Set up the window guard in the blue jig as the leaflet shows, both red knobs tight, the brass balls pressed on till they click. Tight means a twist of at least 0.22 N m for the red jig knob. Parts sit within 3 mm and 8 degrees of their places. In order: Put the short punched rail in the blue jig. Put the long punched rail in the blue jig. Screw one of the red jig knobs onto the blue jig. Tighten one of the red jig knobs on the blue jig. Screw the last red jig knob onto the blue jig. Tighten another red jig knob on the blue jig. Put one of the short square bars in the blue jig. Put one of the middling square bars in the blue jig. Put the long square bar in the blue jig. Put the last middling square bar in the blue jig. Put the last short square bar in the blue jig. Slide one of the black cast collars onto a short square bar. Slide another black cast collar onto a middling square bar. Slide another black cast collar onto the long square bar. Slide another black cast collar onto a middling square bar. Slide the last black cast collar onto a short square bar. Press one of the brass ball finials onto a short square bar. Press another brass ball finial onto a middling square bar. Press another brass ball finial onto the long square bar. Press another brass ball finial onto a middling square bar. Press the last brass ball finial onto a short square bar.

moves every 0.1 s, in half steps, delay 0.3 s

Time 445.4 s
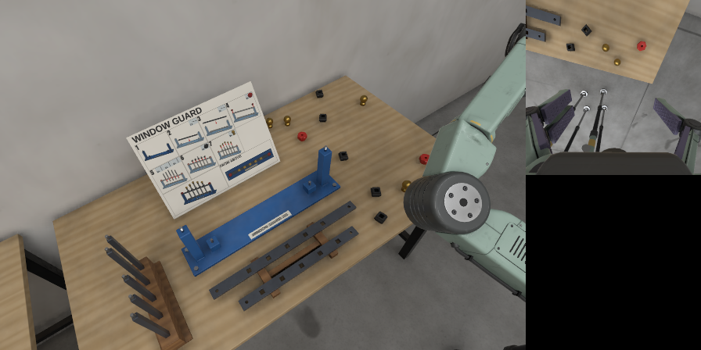C552 R618643383500600500568500574120e564612317

hold
B503501501
B513505503
B525510505
B537514508
B547517510
B553520511
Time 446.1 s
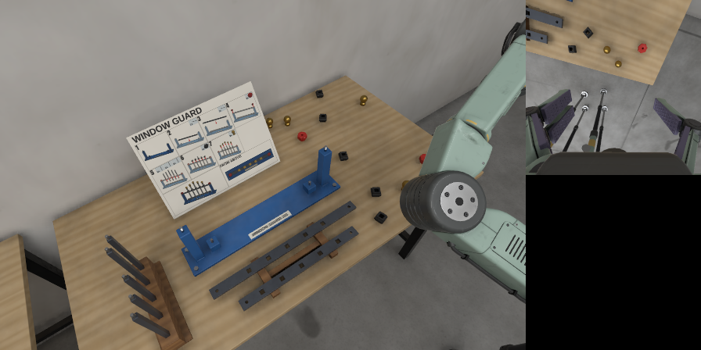C552 R612643385500600500567500574120e558612318

B557522512
B559523513
B558522512
B554520511
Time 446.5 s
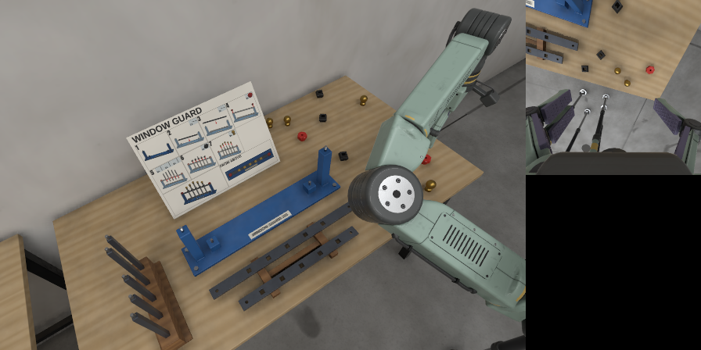C552 R585643391500600500565500576120e533612323

B546517510
B535514508
B525510506
B513505503
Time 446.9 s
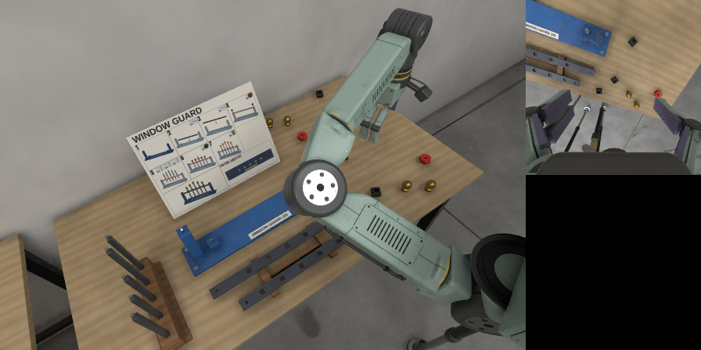C552 R559643397500600500562500578120e513612326

hold
hold
hold
hold
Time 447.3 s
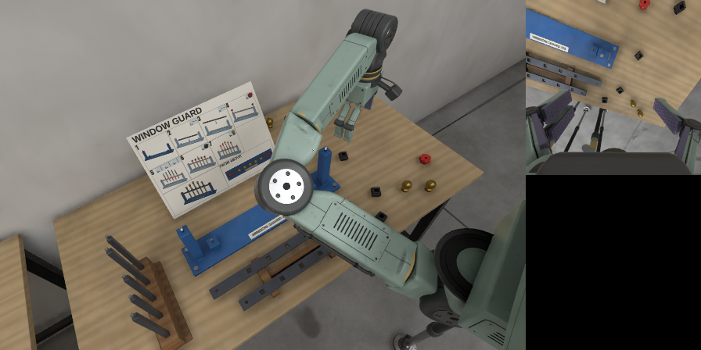C552 R547643399500600500561500579120e499612328

hold
hold
R489514480500490500460
R475530458500480500460
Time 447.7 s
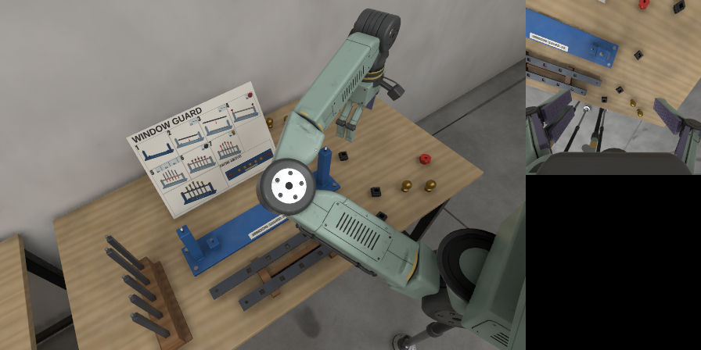C552 R548643398500600500561500579120e500612328

R464540441500472500460
R462546432500466500460
R460550431500464500460
R459550429499464499460
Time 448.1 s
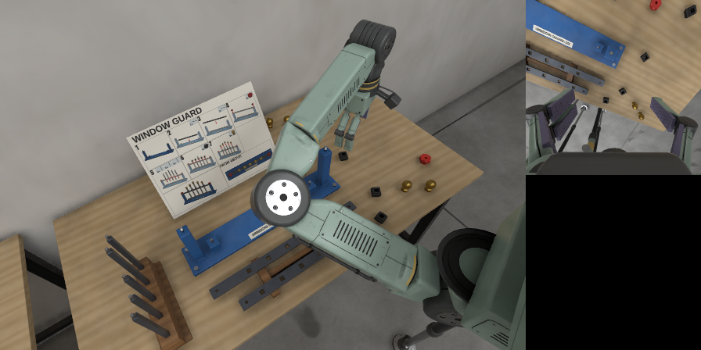C552 R543649391500600500550500587105e495614319

R457550428499464499461
R459550429499466499500
R459550429499466501500
R457550428499464501500
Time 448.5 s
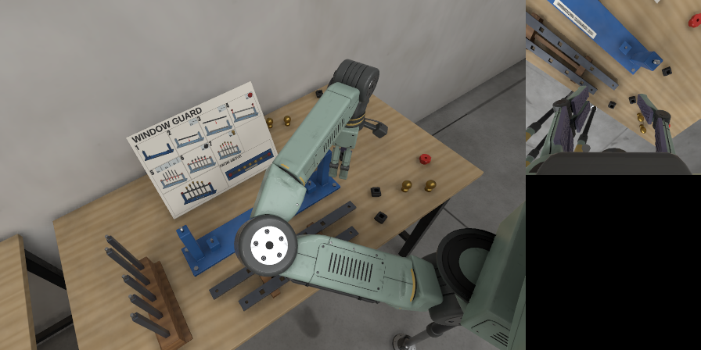C552 R535658377500600501528499596073e490618304

R459550429499464499500
R459550429499464499500
R459550429500466500500
R456550429499464501500
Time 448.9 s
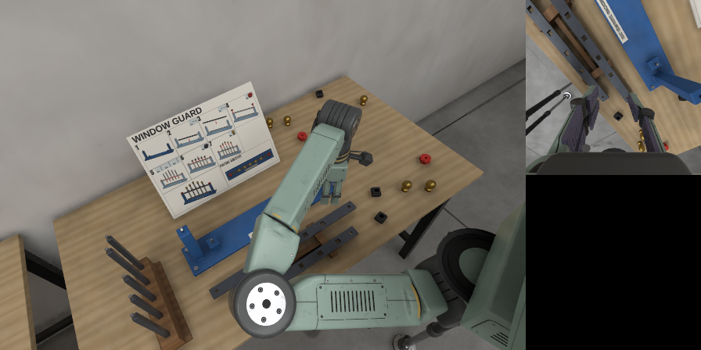C552 R527669362500600500502500600048e489624284

R457550428499464501500
R460550431500466500500
R460552431500464500500
R463550436497466500500
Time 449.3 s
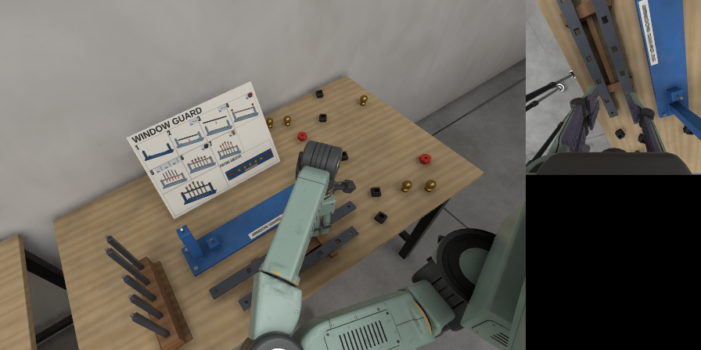C552 R517680346500600500475500597048e492632262

R473548454497474500500
R484540474499484501500
R492522488499492501500
hold
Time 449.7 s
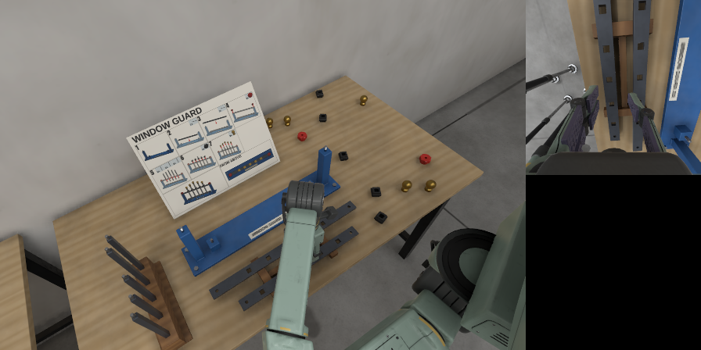C552 R509693331501600500450500586048e502641241

hold
R501500501500500500500
R501506501
R503534500
R503562500
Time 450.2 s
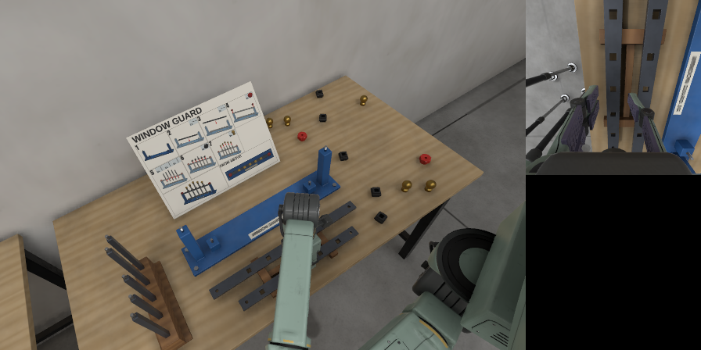C552 R508696330500600500447500585048e503642240

R503562500501498501500
R500544500
R499520499500500500500
R500506500
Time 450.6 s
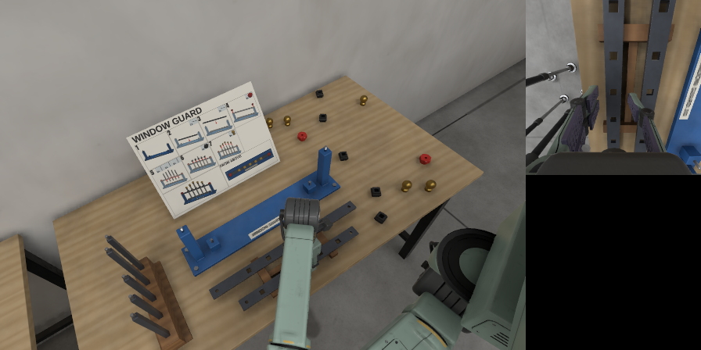C552 R508703330500600499447501585048e503645240

hold
R500500500500500500460
R500500500500500500460
R500500500500500500460
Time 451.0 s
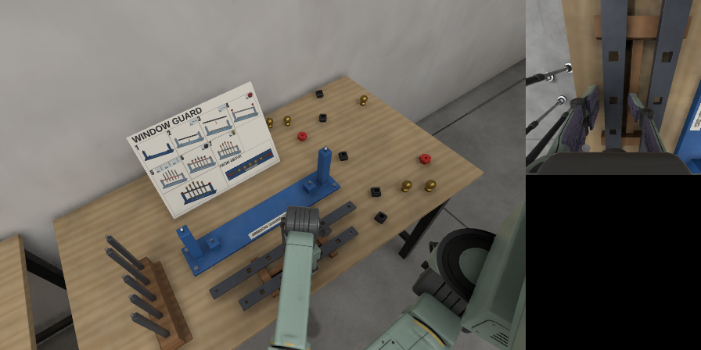C552 R508709330500600500446500584048e503648239

R500500500500500500460
R500500500500500500466
hold
hold
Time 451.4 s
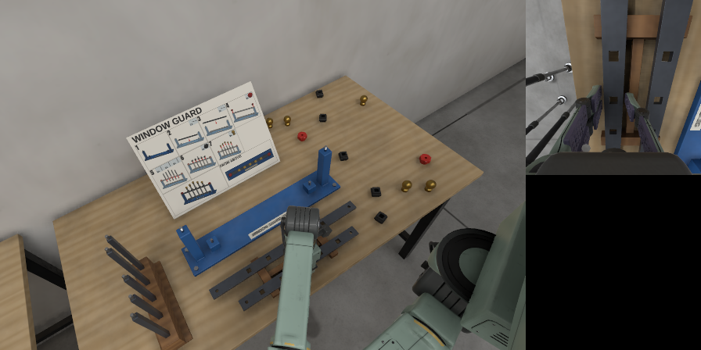C552 R508709330500600500446500584030e503648239

hold
hold
hold
R494474508
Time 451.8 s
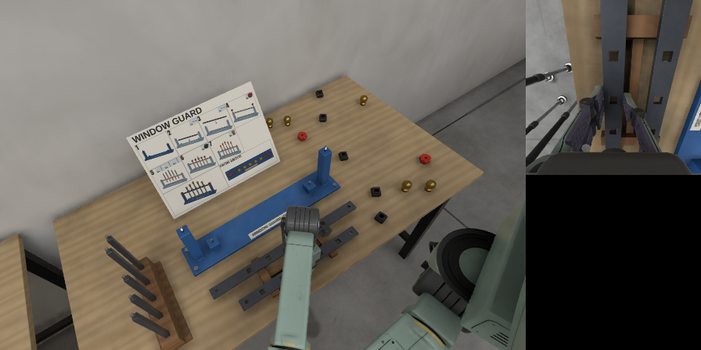C552 R508709330500600500446500584029e503648239

R485452522
R467450550
R453458573
R446466586
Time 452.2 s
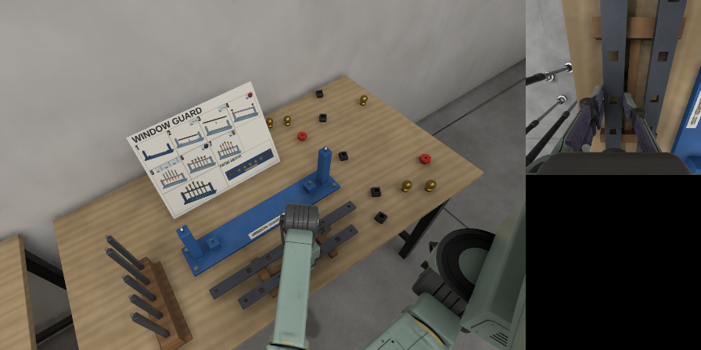C552 R507704332500600500446500584029e502646241

R446470589501500501500
R446472589
R444474587
R444478584
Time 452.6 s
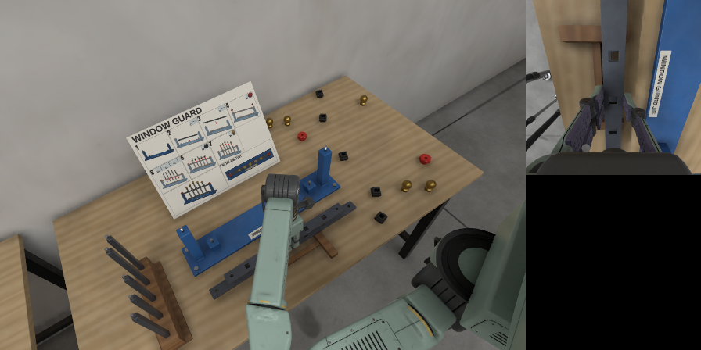C552 R497698346501600499446501584029e494642254

R450484579
R464502558
R477516535
R490514515
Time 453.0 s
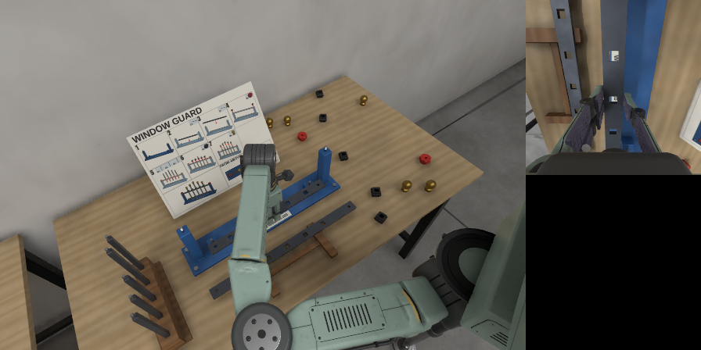C552 R486694365501600500446501584029e488639273

R496502504
hold
hold
hold
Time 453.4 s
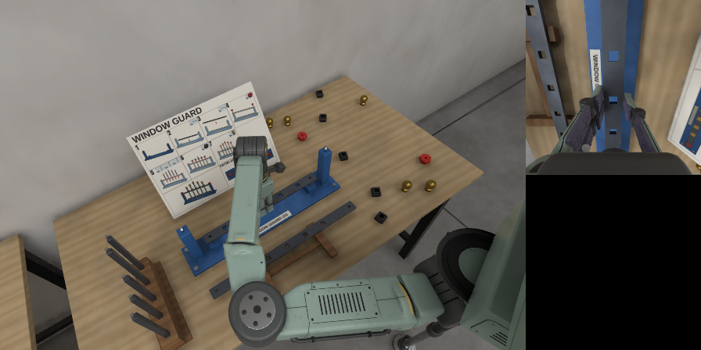C552 R481697372500600500446500584029e486640282

R501496499
R501500499
R500508497
R500512497
R501514499
R501516499
R500522500
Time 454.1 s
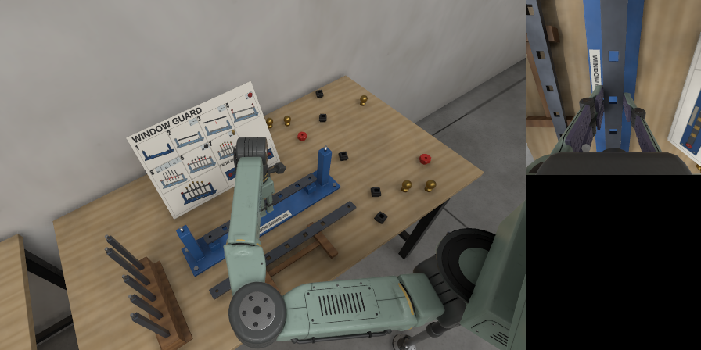C552 R481698372500600500446500584029e486641281

R500518500
hold
hold
R500502500500500500514
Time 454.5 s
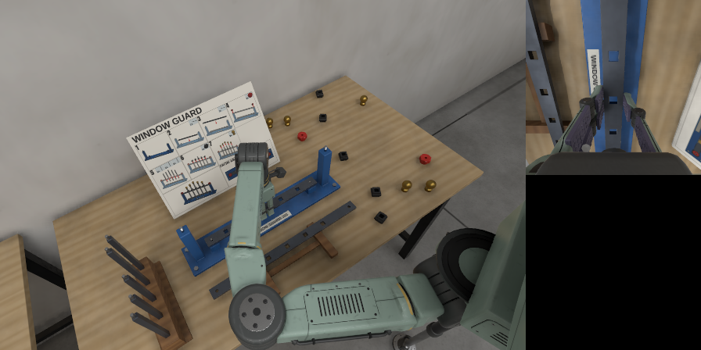C552 R481702372500600500446500584029e486643281

R500502500500500500513
hold
hold
hold
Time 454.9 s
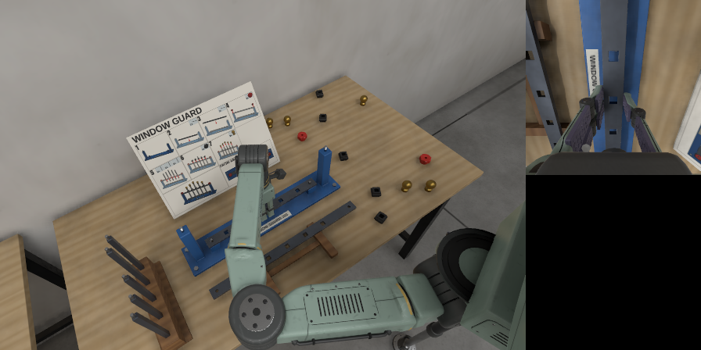C552 R481704372500600500446500584033e486643281

hold
R503478494
R508456488500500500505
R523454465
